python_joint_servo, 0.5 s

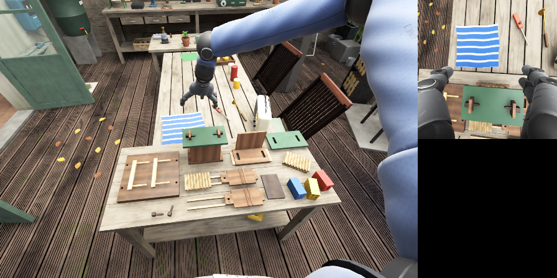R joints 107 23 -120 96 -52 -9 -107, 915 -48 296, 41 10 -91, 1 -99 -10, 146, tips 0 -85 177, 15 83 178, -15 83 178. Torso joints 829. Base. Camera 138 -14 864, 67 -7 -73, -11 -99 0
arm.servo_j([1.872, 0.407, -2.098, 1.684, -0.916, -0.149, -1.867])
arm.gripper.move(0.146)
arm.move_thumb(0.000, -0.085, 0.177)
arm.move_index(0.015, 0.083, 0.178)
arm.move_middle(-0.015, 0.083, 0.178)
torso.move(0.829)
base.move(0.000, 0.000, 0.000)

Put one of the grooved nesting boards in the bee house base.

arm.servo_j([1.908, 0.441, -2.096, 1.998, -0.968, -0.273, -1.646])
arm.move_thumb(0.000, -0.086, 0.176)
